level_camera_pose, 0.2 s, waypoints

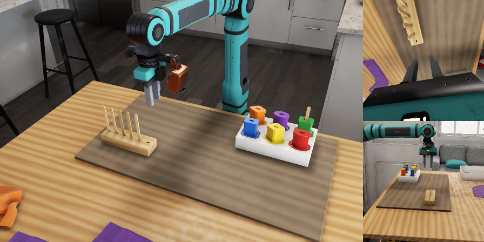R -108 570 907, 1 100 0, 44 0 90, 30. Camera 1652, -2 59 81, 100 4 0
R473643477501600500544500590030

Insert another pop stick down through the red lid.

R459648477500600500544500590030
